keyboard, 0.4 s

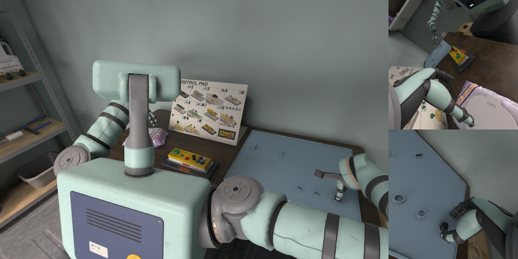R 426 548 438, 0 100 0, 64 0 76, 37, tips 12 15 104, 17 64 105, 3 64 105. L -284 463 864, 0 100 0, -88 0 47, 81, tips 13 10 103, 18 -89 104, 3 -90 105. Base. Camera 1342, -5 52 85, 100 9 0

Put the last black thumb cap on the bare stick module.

R> f13 s1 x13 thumb 0 6 0 index 0 -7 0 middle 0 -7 0
